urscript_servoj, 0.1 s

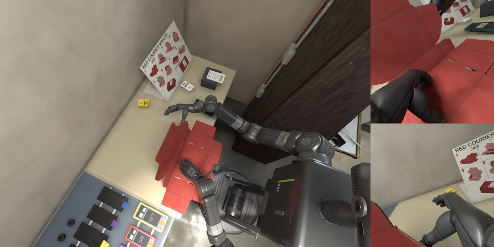R joints 28 17 0 90 50 -58 39, 607 -195 1013, 29 81 -50, 95 -33 1, 96, tips 16 -12 123, 21 106 124, 4 106 126, -13 107 122, -28 104 102. L joints 22 12 -44 110 13 -76 36, 415 -25 879, -1 -21 -98, -95 31 -5, 82, tips 15 2 124, 21 -95 125, 4 -95 125, -12 -96 122, -28 -96 107. Torso joints 364. Base. Camera 411 136 1873, 14 -36 -92, -91 -40 2
servoj([0.4807, 0.3015, 0.0002, 1.5702, 0.8652, -1.0144, 0.6795]) # right
rq_move(0) # right
set_thumb([0.016, -0.012, 0.123]) # right
set_index([0.021, 0.106, 0.124]) # right
set_middle([0.004, 0.106, 0.126]) # right
set_ring([-0.013, 0.107, 0.122]) # right
set_little([-0.028, 0.104, 0.102]) # right
servoj([0.3759, 0.2138, -0.7696, 1.9158, 0.2206, -1.3183, 0.6297]) # left
rq_move(38) # left
set_thumb([0.015, 0.002, 0.124]) # left
set_index([0.021, -0.095, 0.125]) # left
set_middle([0.004, -0.095, 0.125]) # left
set_ring([-0.012, -0.096, 0.122]) # left
set_little([-0.028, -0.096, 0.107]) # left
set_torso([0.364])
set_base([0.000, 0.000, 0.0000])

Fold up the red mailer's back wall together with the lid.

servoj([0.4344, 0.3158, 0.0162, 1.6559, 0.8686, -1.0463, 0.7177]) # right
set_thumb([0.022, -0.015, 0.122]) # right
set_index([0.021, 0.104, 0.125]) # right
set_middle([0.004, 0.104, 0.125]) # right
set_ring([-0.013, 0.105, 0.122]) # right
set_little([-0.028, 0.103, 0.102]) # right
servoj([0.3649, 0.2153, -0.7730, 1.8978, 0.2230, -1.3031, 0.6295]) # left
rq_move(40) # left
set_thumb([0.017, 0.000, 0.124]) # left
set_middle([0.005, -0.096, 0.126]) # left
set_ring([-0.012, -0.095, 0.122]) # left
set_base([0.000, 0.000, -0.0002])
